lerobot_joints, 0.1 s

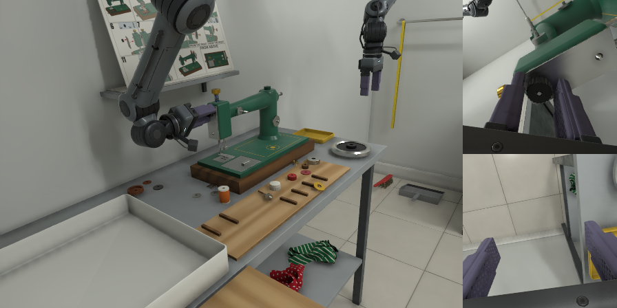R joints 61 84 -124 129 -35 -36 116, 158 -365 181, 0 0 -100, 0 100 0, 94. L joints 38 47 -84 50 -48 86 43, 384 275 213, 1 -100 1, 66 0 -75, 34. Torso joints 617. Base. Camera -324 903 449, 66 -66 -36, -73 -68 -7
{"right_j1.pos": 61.3, "right_j2.pos": 84.5, "right_j3.pos": -123.7, "right_j4.pos": 129.3, "right_j5.pos": -35.4, "right_j6.pos": -36.5, "right_j7.pos": 116.4, "right_grip.pos": 100, "left_j1.pos": 37.8, "left_j2.pos": 46.8, "left_j3.pos": -84.0, "left_j4.pos": 49.6, "left_j5.pos": -47.6, "left_j6.pos": 85.7, "left_j7.pos": 43.3, "left_grip.pos": 36, "t1.pos": 617.2, "forward.pos": 0.0, "left.pos": 0.0, "turn_left.pos": 0.0}

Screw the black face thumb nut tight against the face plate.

{"right_j1.pos": 61.3, "right_j2.pos": 84.4, "right_j3.pos": -123.8, "right_j4.pos": 129.3, "right_j5.pos": -35.3, "right_j6.pos": -36.5, "right_j7.pos": 116.4, "right_grip.pos": 100, "left_j1.pos": 40.2, "left_j2.pos": 43.9, "left_j3.pos": -86.9, "left_j4.pos": 44.6, "left_j5.pos": -58.3, "left_j6.pos": 87.9, "left_j7.pos": 57.0, "left_grip.pos": 36, "t1.pos": 617.5, "forward.pos": 0.1, "left.pos": 0.0, "turn_left.pos": 0.0}
